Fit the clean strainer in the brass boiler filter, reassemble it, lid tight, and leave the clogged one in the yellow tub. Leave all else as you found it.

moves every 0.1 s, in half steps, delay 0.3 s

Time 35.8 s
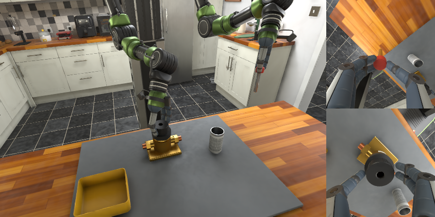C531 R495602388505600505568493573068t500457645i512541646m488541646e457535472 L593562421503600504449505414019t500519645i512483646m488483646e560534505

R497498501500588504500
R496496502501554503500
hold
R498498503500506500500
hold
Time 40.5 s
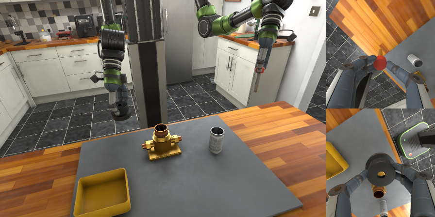C531 R457585397501600506512494599051t500466645i512534646m488533646e435548493 L593562421503600504449505414019t500519645i512483646m488483646e560534505

R499552502e501548498 L499550502e502546497
R499560502e500550500 L499560502e501550498
R499558502e500550500 L498556503e501550498
R499552502e501550498 L498550503e501548498
R498548503e501550498 L498546503e502548497
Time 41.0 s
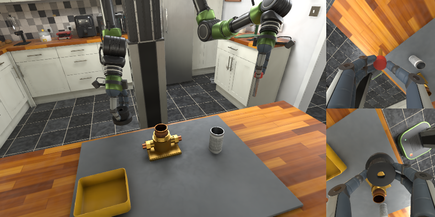C531 R457593397501600506512494599051t500466645i512534646m488533646e435556494 L593570421503600504449505414019t500519645i512483646m488483646e560543505

R498546503e501550498 L499546502e502548497
R499546502e502550497 L499548502e503548495
R499550502e502550497 L499550502e502548497
R499548502e502550497 L499548502e502548497
R499548502e502550497 L499546502e502548497
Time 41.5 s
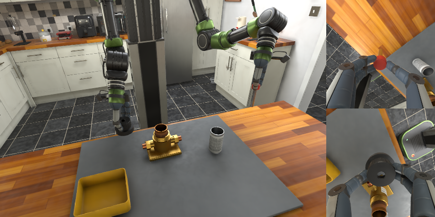C531 R457605398501600505512494599051t500466645i512534646m488533646e435567494 L593582421503600504449505414019t500519645i512483646m488483646e560554505

R499546502e502550497 L498546503e502548497
R499548502e502550497 L498546503e502548497
R499544502e502550497 L498544503e503546495
R499534502e501548494 L499534502e504544493
R499518502e501532494 L499518502
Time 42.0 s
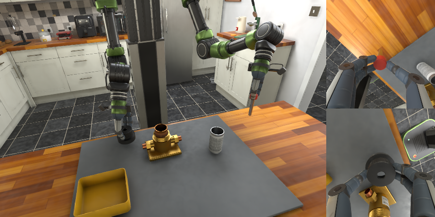C531 R457618397501600506512494599051t500466645i512534646m488533646e435579494 L593594422503600504449505414019t500519645i512483646m488483646e560566505

R499506502
hold
hold
hold
hold
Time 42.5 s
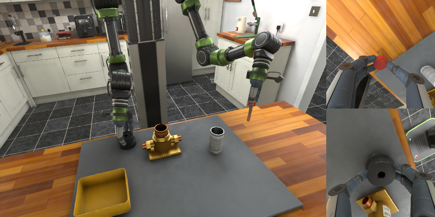C531 R457622397501600505512495599051t500466645i512534646m488533647e435585493 L593599421503600504449505414019t500519645i512483646m488483646e560572505

Rt500517496i500486497m500486497
R499500502500498500500t500504500i500497500m500497500
Rt500499500i500501500m500501500
R499494502t500498500i500502500m500502500
R499478502t500497500i500503500m500503500
R499456502t500495500i500505500m500505500
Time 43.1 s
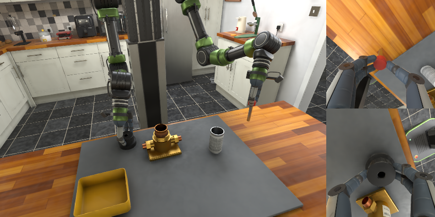C531 R457622397501600505511495599054t500465645i512535647m488535647e435585493 L593599422503600504449505414019t500519645i512483646m488483646e560572505

R499426502t500493500i500506500m500507500
R502404501m500505500
R515392498
R532396493500498500500
R561422487497494501500t500500501
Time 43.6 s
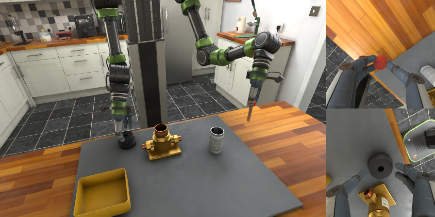C531 R457611397501600505511495599067t500457645i512541647m488541647e436584490 L592599422503600504449505414019t500519645i512483646m488483646e560572505

R586450481497490501500
R604478478497486501500
R610494475497484501500
R610504475497484501500
R605506476497486498500
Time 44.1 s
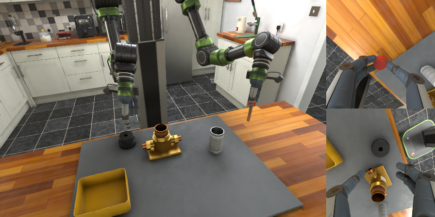C531 R471595394500600504506496600069t500456646i512542647m488542647e443580480 L593599422503600504449505414019t500519645i512483646m488483646e560572505

R587504482497488498500
R565502488
R536500494498496499500
hold
hold
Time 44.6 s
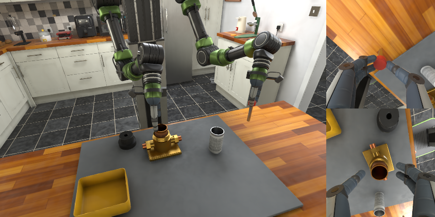C531 R493596389499600502495498600069t500457646i512542647m488542647e453575474 L593599422503600504449505414019t500519645i512483646m488483646e560572505

hold
hold
hold
R497500501
hold
hold
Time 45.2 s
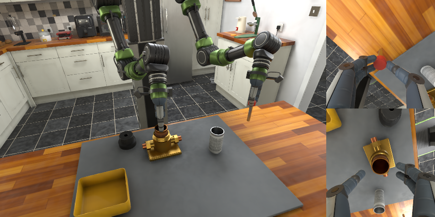C531 R495597388500600501495499600069t500457646i512542647m488542647e454575474 L593599422503600504449505414019t500519645i512483646m488483646e560572505

hold
R496518502t500505500i500495500m500495500
R496536502
R496548502t500505500i500495500m500495500
R497544501t500505500i500495500m500495500
R499530502t500505500i500495500m500495500
R499514502t500505500i500495500m500495500
Rt500505500i500495500m500495500
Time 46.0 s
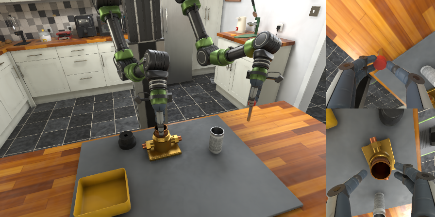C531 R495604388500600502495498600058t500462646i512537647m488537647e452576476 L593599422503600504449505414019t500519645i512483646m488483646e560572505

Rt500506500i500495500m500495500
Rt500506500i500495500m500494500
Rt500501500i500495500m500498500
Rt500505498i500497499m500497499
Rt500511497i500493498m500492498
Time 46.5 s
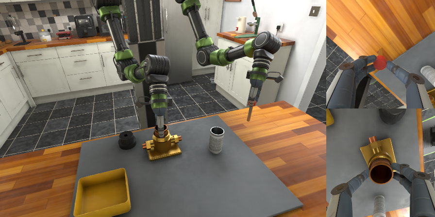C531 R495606388500600501495499600044t500469646i512530647m488530647e452576476 L593599422503600504449505414019t500519645i512483646m488483646e560572505

Rt500518495i500489497m500488497
Rt500517495i500487497m500487497
Rt500517495m500486497
Ri500486497
hold
R497486501
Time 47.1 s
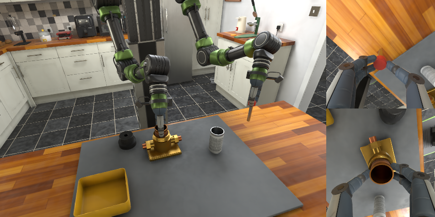C531 R495606388500600502495498600042t500471645i512530647m488530647e452576476 L593599422503600504449505414019t500519645i512483646m488483646e560572505

R497466501
R499436502
R499410502
R497394501503500499500
R494388499504500500500 Li500518493
R479406481504504500500
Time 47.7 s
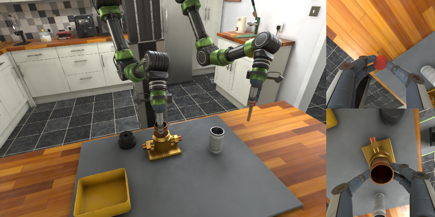C531 R495597388500600501495499600042t500471645i512530647m488530647e454575474 L593599422503600504449505414019t500519645i512483646m488483646e560572505

R456442453503510499500
R432478430502516501500
R419500417502518501500
R415508412500518500500
R413510411498518499500
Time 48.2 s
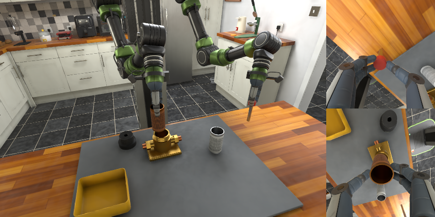C531 R488580381500600504500496600042t500471645i512530647m488530647e455568463 L593599422503600504449505414019t500519645i512483646m488483646e560572505

R415512412498518499500
R417512413500520500500
R417512413499520502500
R417510413497520501500
R417514413497518501500
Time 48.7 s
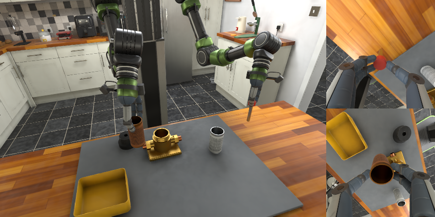C531 R470583361501600505514495599042t500471645i512530647m488530647e449560452 L593599422503600504449505414019t500519645i512483646m488483646e560572505

R419518417498518499500
R431528431498514499500
R453536454497510501500
R475534476497506501500
hold
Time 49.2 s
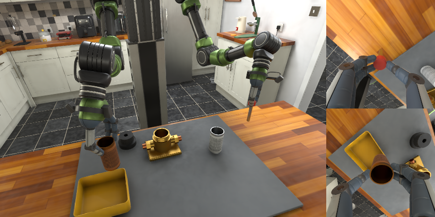C531 R453586343501600505527495596042t500471645i512530647m488530647e442548440 L592599421503600504449505414019t500519645i512483646m488483646e560572505

hold
hold
R500498504
hold
hold
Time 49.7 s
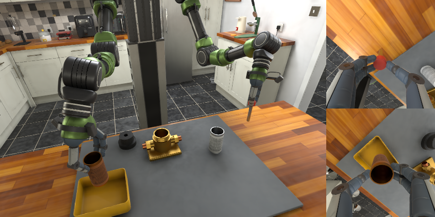C531 R449591338501600504531496595042t500471645i512530647m488530647e441546438 L592599422503600504449505414019t500519645i512483646m488483646e560572505

hold
hold
R501496505
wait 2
R499498502t500515496m500485496
R499498502
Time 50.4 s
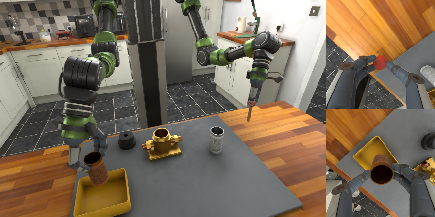C531 R449591338501600504531496595042t500471645i512530647m488530647e441546438 L592599421503600504449505414019t500519645i512483646m488483646e560572505

R499500502
R499518497
R501540491
R502564492
R500574496
R499568502
R500550504
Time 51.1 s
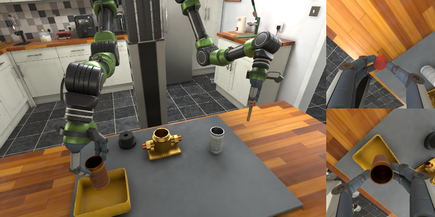C531 R449598336501600504531496595042t500471645i512530647m488530647e441545437 L592599422503600504449505414019t500519645i512483646m488483646e560572505

R499526506
R500510504
hold
hold
hold
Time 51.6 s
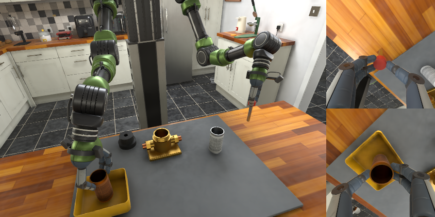C531 R449608336501600504530496595042t500471645i512530647m488530647e441544437 L592599422503600504449505414019t500519645i512483646m488483646e560572505

R498498503500498500500t500508498i500493498m500493498
Rt500499500i500499500m500499500
R498496503500498500500t500499500i500501500m500501500
R500492504t500498500i500503500m500503500
R500472504t500497500i500504500m500504500
R503450506500502500500t500492500i500508500m500508500
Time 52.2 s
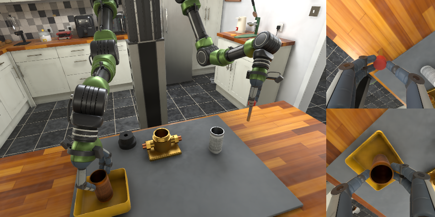C531 R449608336501600504530496595045t500469645i512531647m488531647e441544437 L592599422503600504449505414019t500519645i512483646m488483646e560572505

R521430515500498500500t500488500i500510500m500510500
R545424527500494500500
R573444541500486500500
R595472552500482500500
R606494556500480500500
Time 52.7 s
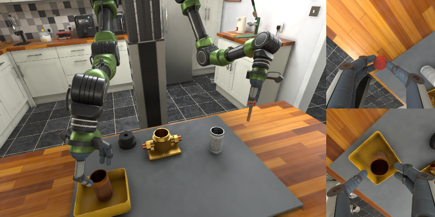C531 R452598338501600504528496596066t500458645i512541647m488541647e442546439 L592599421503600504449505414019t500519645i512483646m488483646e560572505

R610500558500480500500
R611500556500480500500
R610500558500480500500
R610500558500480500500 Lt500477490i500519492
R610500558500480500500
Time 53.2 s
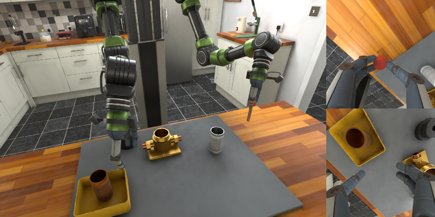C531 R478595350500600503513497599069t500456645i512542647m488542647e451554447 L593599422503600504449505414019t500519645i512483646m488483646e560572505

R610500558500480500500
R610500558498480499500
R610500558498480499500
R608500557498480499500
R608500557501478498500
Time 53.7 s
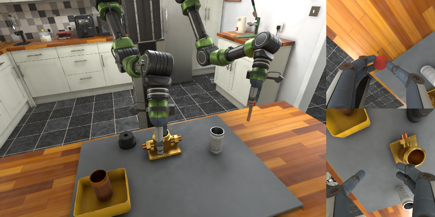C531 R501595362499600503498497600069t500456645i512542647m488542647e461557454 L593599422503600504449505414019t500519645i512483646m488483646e560572505

R609500555501478498500
R611500556500480500500
R610502558498480499500
R607504559498480499500
R600506555499480497500
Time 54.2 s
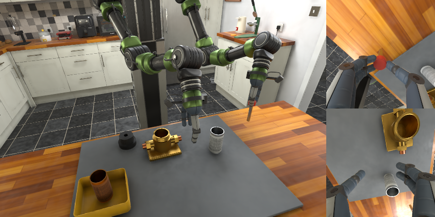C531 R526596374499600502482498598069t500456645i512542647m488542647e472555459 L593599422503600504449505414019t500519645i512483646m488483646e560572505

R581512543501484498500
R554522530500490500500
R528518516
hold
hold
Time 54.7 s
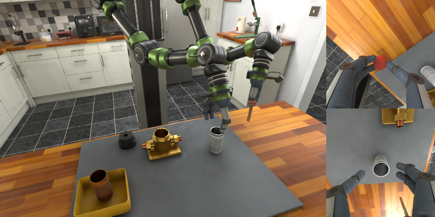C531 R547598385499600502469498595069t500456645i512542647m488542647e481551462 L593599422503600504449505414019t500519645i512483646m488483646e560572505

hold
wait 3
R495498501
hold
hold
hold
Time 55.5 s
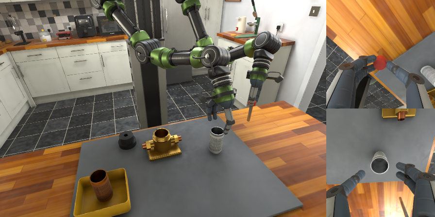C531 R548600385499600501469498595069t500456645i512542647m488542647e482551463 L593599422503600504449505414019t500519645i512483646m488483646e560572505

R496516500t500505500i500496500m500496500
R495536497501500498500i500495500m500495500
R495548497t500505500i500495500m500495500
R497546498t500505500i500495500m500495500
R496530500t500505500i500495500m500495500
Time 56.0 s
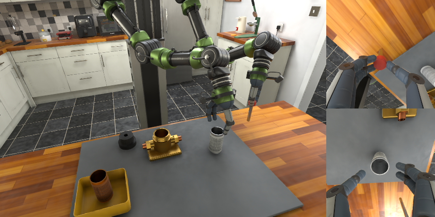C531 R548603385499600502469498595063t500460645i512540647m488540647e482551463 L593599422503600504449505414019t500519645i512483646m488483646e560572505

Rt500505500i500495500m500495500
Rt500505500i500495500m500495500
Rt500505500i500495500m500495500
Rt500505500i500495500m500495500
Rt500500501i500495500m500495500
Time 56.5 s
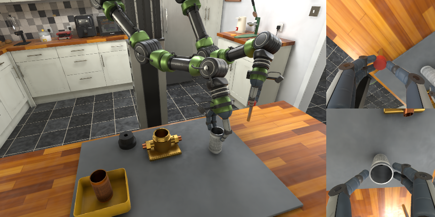C531 R548609384499600502469498595049t500467645i512533647m488533647e481551462 L593599422503600504449505414019t500519645i512483646m488483646e560572505

Rt500503499i500497499m500497499
Rt500511497i500493498m500493498
Rt500517495i500490497m500490497
Rt500517495i500489497m500488497
Ri500487497m500487497
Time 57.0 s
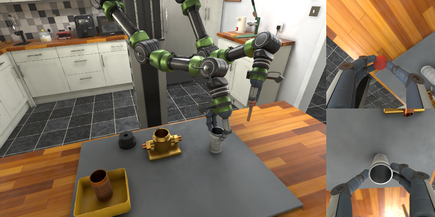C531 R548609384499600502469498595043t500469645i512529646m488530646e481551462 L593599422503600504449505414019t500519645i512483646m488483646e560572505

R498494503
R498476503
R496454502
R495422501
R487400502502500501500
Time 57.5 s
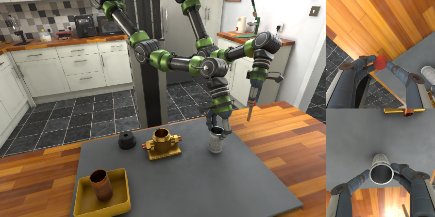C531 R548608384499600502469498595042t500471644i512529646m488530646e481551462 L593599422503600504449505414019t500519645i512483646m488483646e560572505

R470392503502502501500
R446400505502506501500
R417426507502508501500
R397450509502510501500
R383476510502512501500
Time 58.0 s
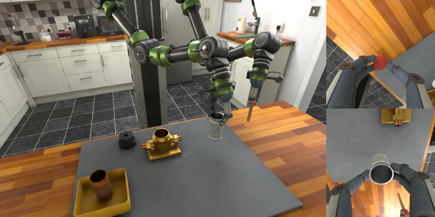C531 R543588385499600502470498595042t500471644i512529646m488530646e480552462 L593599422503600504449505414019t500519645i512483646m488483646e560572505

R380490510502512501500
R378498509502512501500
R378500509502512501500
R378502509500512500500
R384504511500512500500
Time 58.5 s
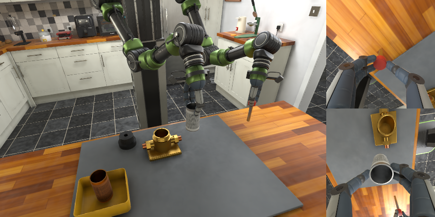C531 R516582387500600503479497598042t500471644i512529646m488530646e468563464 L593599422503600504449505414019t500519645i512483646m488483646e560572505

R406508509500510500500
R433514507502508501500
R463512504
hold
hold
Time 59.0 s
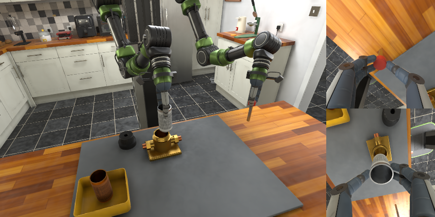C531 R495584388500600504487497599042t500471644i512529646m488530646e456571469 L592599422503600504449505414019t500519645i512483646m488483646e560572505

hold
hold
hold
R497508501
R497520501
R497528501498500499500
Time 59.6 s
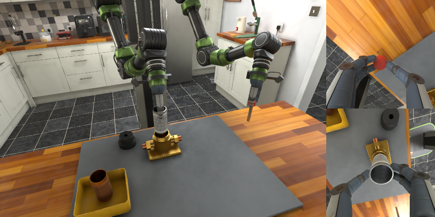C531 R495585388500600504488496599042t500471644i512529646m488530646e456571469 L593599422503600504449505414019t500519645i512483646m488483646e560572505

R497532501
R496544502
R499558502
R498570503
R499568502
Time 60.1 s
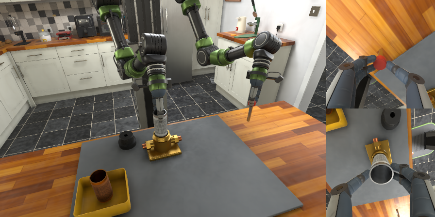C531 R494590388500600503488497599042t500471644i512529646m488530646e454573471 L593599422503600504449505414019t500519645i512483646m488483646e560572505

R498558503
R499540502
R499520502
hold
hold
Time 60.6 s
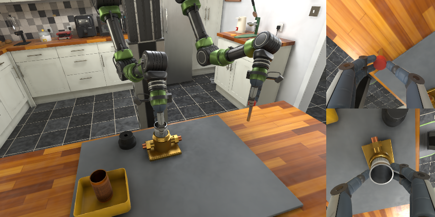C531 R494605388500600503488497599042t500471644i512529646m488530646e452576475 L593599422503600504449505414019t500519645i512483646m488483646e560572505

R496500502500498500500t500511498i500490498m500490498
Rt500504499i500497499m500497499
Rt500499500i500501500m500501500
R499494502t500498500i500502500m500502500
R499472502t500497500i500503500m500503500
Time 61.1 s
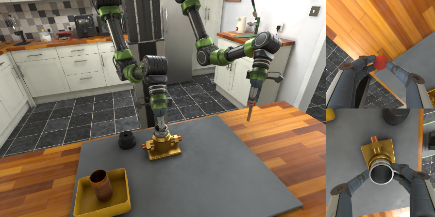C531 R494606388500600503487497599044t500470645i512530646m488530646e452576476 L593599422503600504449505414019t500519645i512483646m488483646e560572505

R493450503500502500500t500496500i500504500m500504500
R463440511501508498500t500488500i500512500m500511500
R429446518503514499500t500486500i500513500m500513500
R396468527504520500500t500489501
R379490531506522501500
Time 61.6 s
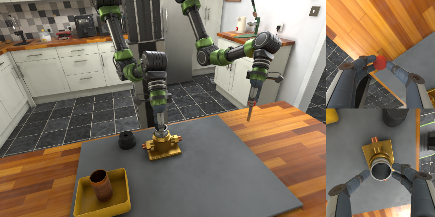C531 R493599388500600503488497599056t500463645i512536646m488536646e452576475 L593599421503600504449505414019t500519645i512483646m488483646e560572505

R374506532506524501500
R377518532506522501500
R396542527504520500500i500501500
R420566522503514502500
R451574515502508501500
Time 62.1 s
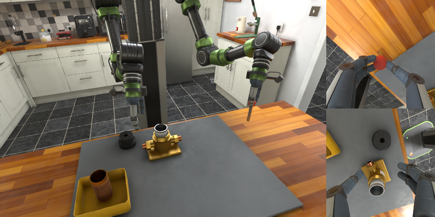C531 R468597394501600507505493600076t500452646i512545646m488546646e442580480 L592599422503600504449505414019t500519645i512483646m488483646e560572505

R476566509502504501500
R491542504
R497520501
hold
hold
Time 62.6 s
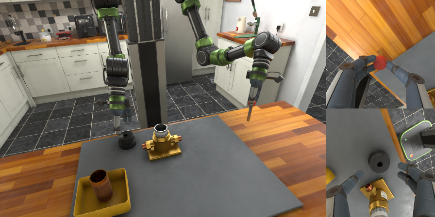C531 R457611397501600509512491599077t500452646i512546646m488546646e437584488 L593599422503600504449505414019t500519645i512483646m488483646e560572505

hold
hold
hold
R501498503
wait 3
R498520503t500504500i500495500m500495500
R498540503t500505500
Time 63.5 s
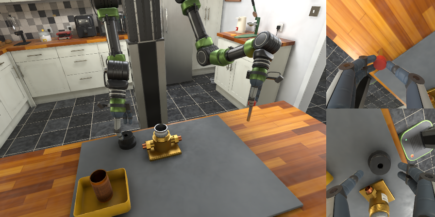C531 R457611397501600509512491599077t500452646i512546646m488546646e437584488 L593599422503600504449505414019t500519645i512483646m488483646e560572505

R498556503i500495500m500495500
R498552503t500505500i500495500m500495500
R498536503t500505500i500495500m500495500
Rt500505500i500495500m500495500
Rt500505500i500495500m500495500
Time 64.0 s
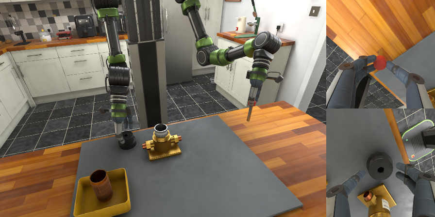C531 R457620397501600509512491599066t500458646i512540646m488540646e436584491 L593599422503600504449505414019t500519645i512483646m488483646e560572505

Rt500505500i500495500m500495500
Rt500505500i500495500m500495500
Rt500505499i500497500m500497500
Rt500515496i500490498m500490498
Rt500524493i500482496m500482496
Rt500526492i500479495m500479495
